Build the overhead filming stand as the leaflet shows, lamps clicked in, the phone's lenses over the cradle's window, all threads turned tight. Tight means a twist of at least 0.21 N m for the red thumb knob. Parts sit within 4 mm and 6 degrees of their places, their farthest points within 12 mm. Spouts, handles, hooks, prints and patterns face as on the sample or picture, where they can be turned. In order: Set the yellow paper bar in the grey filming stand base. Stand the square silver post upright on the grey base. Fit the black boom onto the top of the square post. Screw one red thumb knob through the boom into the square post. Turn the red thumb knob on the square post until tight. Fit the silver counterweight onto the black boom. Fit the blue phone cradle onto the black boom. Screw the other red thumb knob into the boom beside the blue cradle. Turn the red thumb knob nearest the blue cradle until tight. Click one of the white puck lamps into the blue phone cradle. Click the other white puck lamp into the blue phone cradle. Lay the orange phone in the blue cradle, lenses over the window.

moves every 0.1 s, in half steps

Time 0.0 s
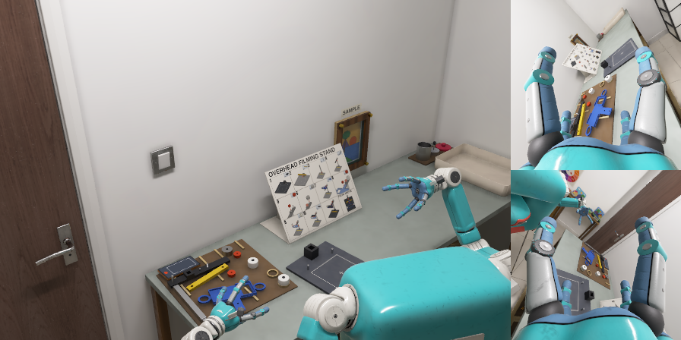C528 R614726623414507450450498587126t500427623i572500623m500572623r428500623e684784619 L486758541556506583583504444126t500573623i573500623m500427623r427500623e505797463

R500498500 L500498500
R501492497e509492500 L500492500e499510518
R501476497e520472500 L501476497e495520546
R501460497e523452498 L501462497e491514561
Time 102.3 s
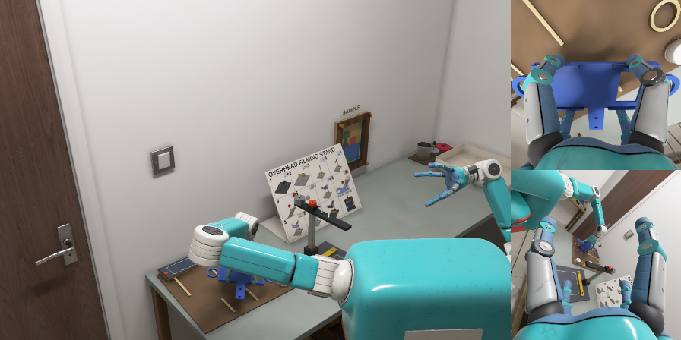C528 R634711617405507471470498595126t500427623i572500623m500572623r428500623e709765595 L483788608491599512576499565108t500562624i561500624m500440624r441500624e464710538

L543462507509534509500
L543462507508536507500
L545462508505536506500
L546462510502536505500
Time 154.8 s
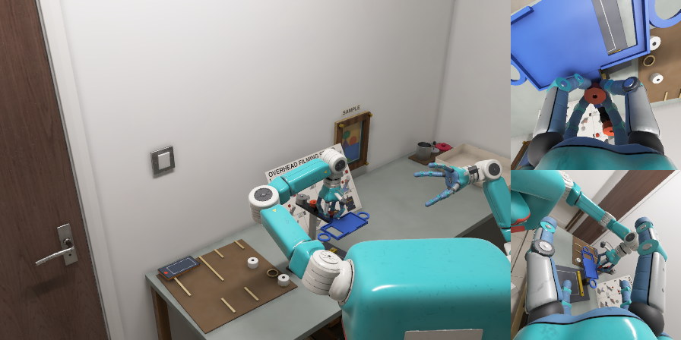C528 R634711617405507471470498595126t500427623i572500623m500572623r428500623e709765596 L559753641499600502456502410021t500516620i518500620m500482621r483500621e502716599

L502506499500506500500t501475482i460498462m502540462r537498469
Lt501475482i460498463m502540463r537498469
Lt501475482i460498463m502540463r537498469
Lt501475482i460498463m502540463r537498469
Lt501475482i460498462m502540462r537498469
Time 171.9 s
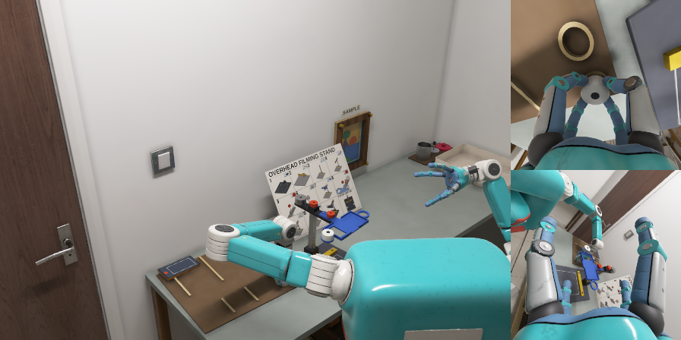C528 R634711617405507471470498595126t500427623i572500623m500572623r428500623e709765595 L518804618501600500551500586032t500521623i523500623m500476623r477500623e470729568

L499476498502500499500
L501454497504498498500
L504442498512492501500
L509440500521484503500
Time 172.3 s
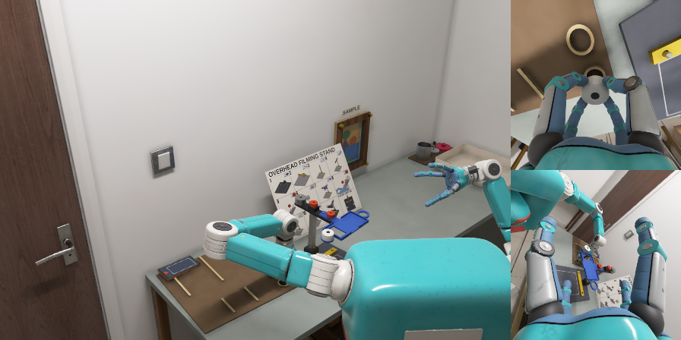C528 R634711617405507471470498595126t500427623i572500623m500572623r428500623e709765595 L519795618500600506547494588032t500521623i523500623m500476623r477500623e469725566

L513434500526478504500
L519424502527474501500
L527412505523470496500
L531402506516468493500e507464501
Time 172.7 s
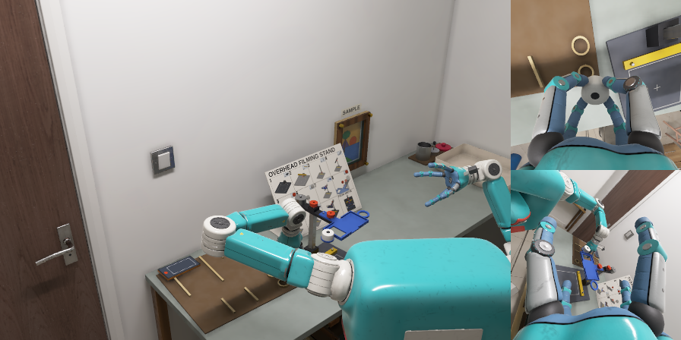C528 R634711617405507471470498595126t500427623i572500623m500572623r428500623e709765595 L523777620497597524528478593032t500521623i523500623m500476623r477500623e468718562

L536398506509468491500e512462512
L538398507504468489500
L543400507503466488500
L545402506501466488500
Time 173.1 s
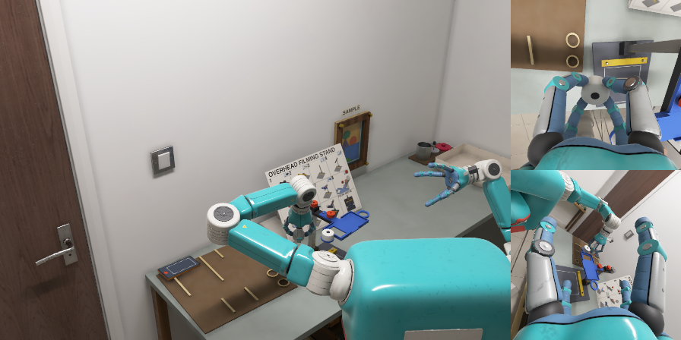C528 R634711617405507471470498595126t500427623i572500623m500572623r428500623e709765595 L531758621499596527505473596032t500521623i523500623m500476623r477500623e472711566

L546406503497466488500
L546414503492466488500
L543430502487468491500
L536448501482470495500m499536477
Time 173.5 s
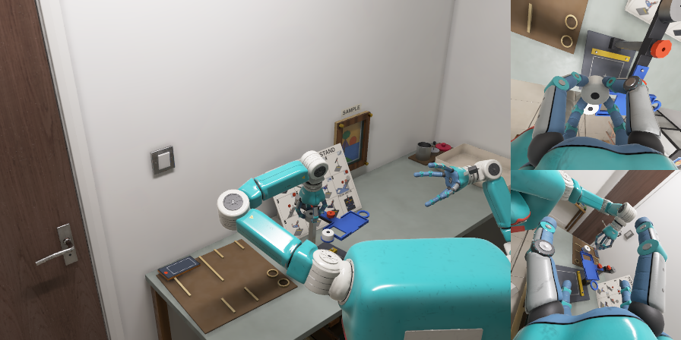C528 R634711617405507471470498595126t500427623i572500623m500572623r428500623e709765595 L542739622501598519476482595032t500521623i523500623m500476623r477500623e479705576

L527470501478474499500m499536477
L518488501477478502500m499536477
L511500499482484504500m499536477e523494522
L506504499488490503500m499536477e515496513
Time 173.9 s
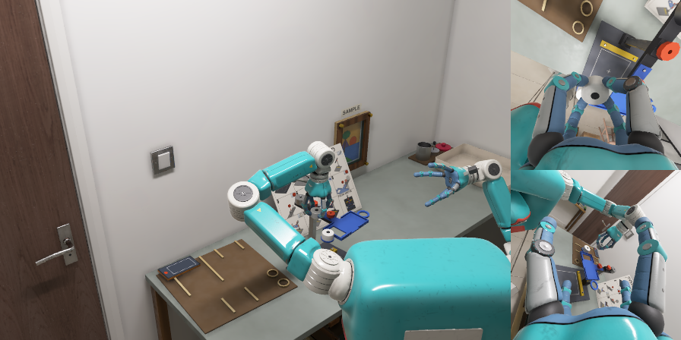C528 R634711617405507471470498596126t500427623i572500623m500572623r428500623e709765595 L545737622497600504462495592032t500521623i523500623m500476623r477500623e487703583

L504502498495494502500m498536477
Lm498536477
Lm498536477
Lm498536477
Lm498536477 B500500499
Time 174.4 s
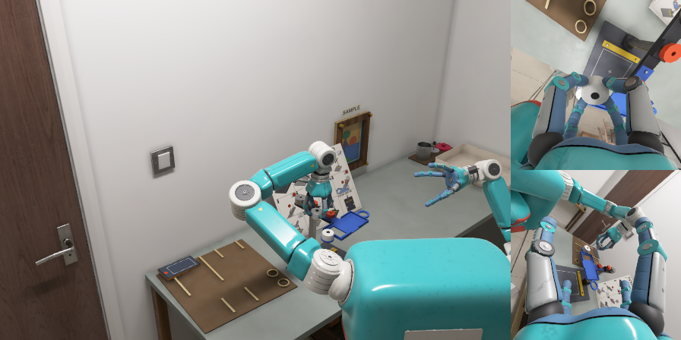C528 R634711617405507471470498595126t500427623i572500623m500572623r428500623e709765595 L546737622497600502460497592032t500521623i523500623m500476623r477500623e488703584

Lm498536477 B501500492
Lm498536477 B503500478
Lm498536477 B504500461
R504498498 Lm498536477 B505498448
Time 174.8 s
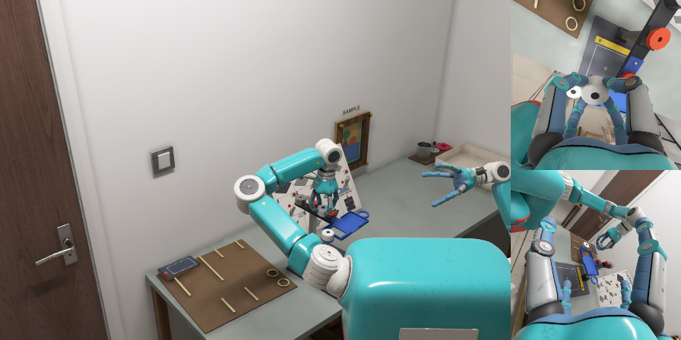C528 R640711616403507476476498597126t500427623i572500623m500572623r428500623e713765590 L551737626497600503466497594032t500521623i523500623m500476623r477500623e491703593

L503498501m498536477 B507497439
Lm498536477 B508495435
Lm498536477 B508493436
Lm498536477r536501476 B508490443
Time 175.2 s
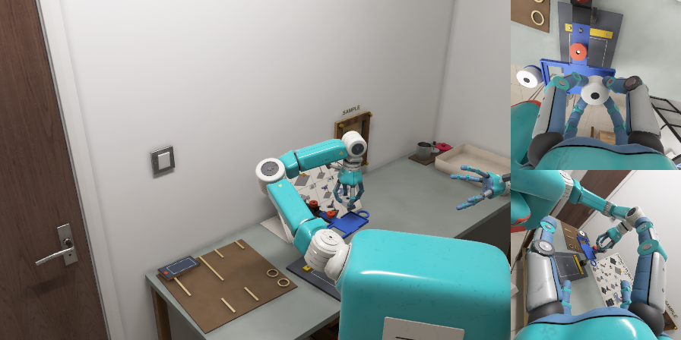C528 R660711610400507500500498600126t500427623i572500623m500572623r428500623e724765570 L577737641497600503489497599032t500521623i523500623m500476623r477500623e508703620

Lm498536477r536501476 B507487453
Lm498536477r536501476 B506485464
Lm498536477r536501476 B504483476
Lm498536477r536501476 B501482491
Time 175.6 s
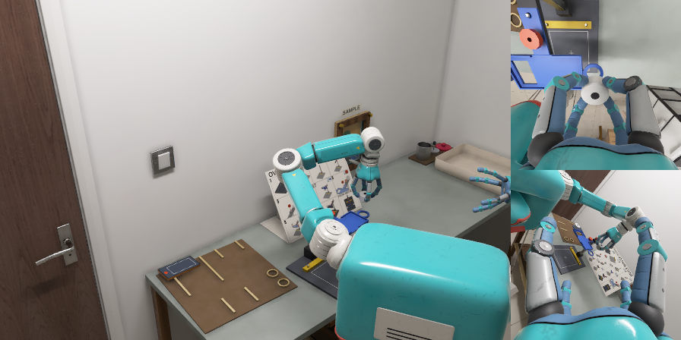C528 R670711608401507512512498599126t500427623i572500623m500572623r428500623e729765557 L591737648498600503501497600032t500521623i523500623m500476623r477500623e522703637

Lm498536477r536501476
Lm497536477r536501476
L499496498m497536477r536501476
Lm497536477r536501476
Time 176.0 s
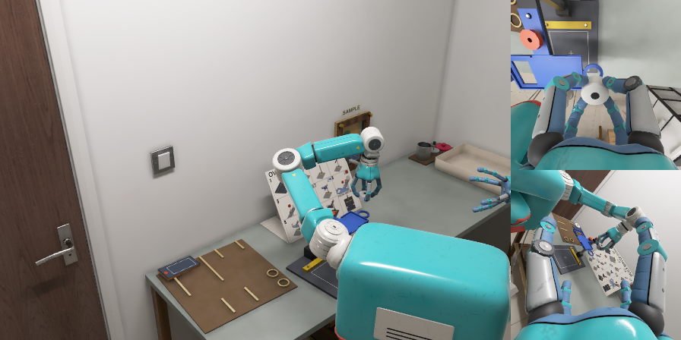C528 R669711608401507512512498599126t500427623i572500623m500572623r428500623e729765557 L590737648498600503501497600032t500521623i523500623m500476623r477500623e522703637

Lm497536477r536501476
Li466501478m497536477r536501476
Li466501478m497536477r536501476
Li466501478m497536477r536501476
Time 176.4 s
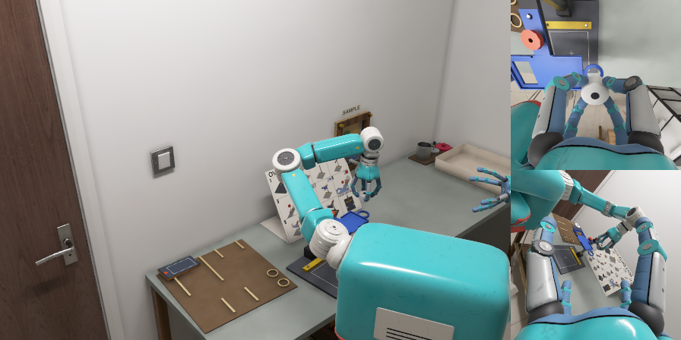C528 R669711608401507512512498599126t500427623i572500623m500572623r428500623e729765557 L590737648498600503501497600032t500521623i523500623m500476623r477500623e522703637

L499498498i466501478m497536477r536501476
Li466501478m497536477r536501476
L499490498i466501478m497536477r536501476 B500500500
L499474498i466501478m497536477e501478493
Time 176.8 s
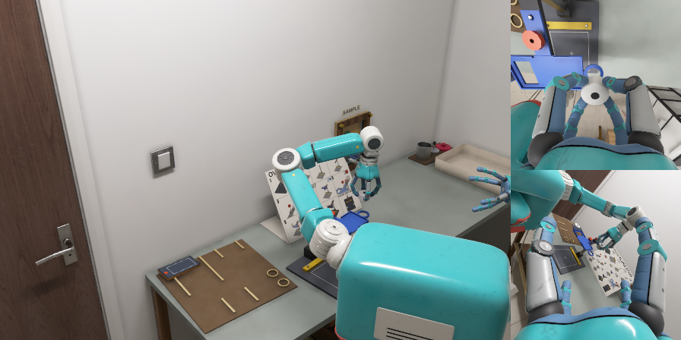C528 R669711608401507511511498599126t500427623i572500623m500572623r428500623e729765558 L590736648498600503500497600032t500521623i523500623m500476623r477500623e522703637

Li466501478m497536477e499472489
L498506492i466501478m497536477
R499496494 L500536491i466501477m497536476r536501475
L500554496499502498500i466501477m497536476r536501475
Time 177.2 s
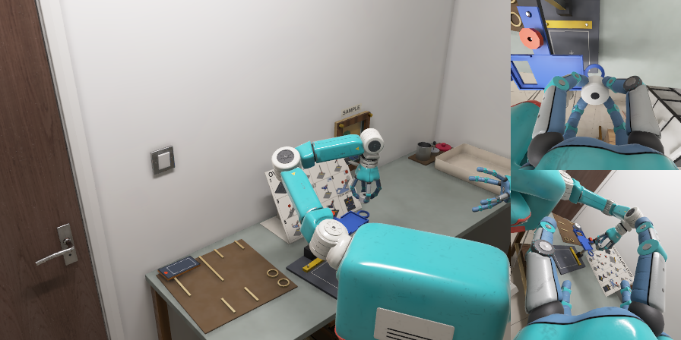C528 R669711608401507511511498599126t500427623i572500623m500572623r428500623e729765558 L590740647498600503501497600032t500521623i523500623m500476623r477500623e521701636

L500552496i466501478m497536477r536501475
L499540494i466501478m497536477r536501475
L500524496500500500500i466501478m497536477r536501475
L498510496i466501478m497536477r536501475
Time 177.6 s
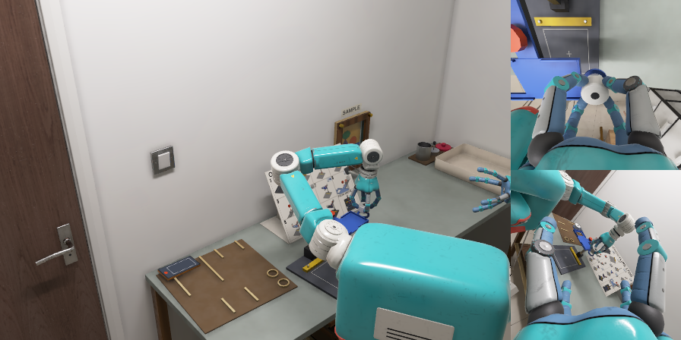C528 R669711607401507512511498599126t500427623i572500623m500572623r428500623e729765557 L590748646498600503502497600032t500521623i523500623m500476623r477500623e520705637

Li466501478m497536477r537501475
R497498499 Li466501478m497536477r537501475
L497496499i466501478m497536477r537501475
L497498499i466501478m497536477r537501475
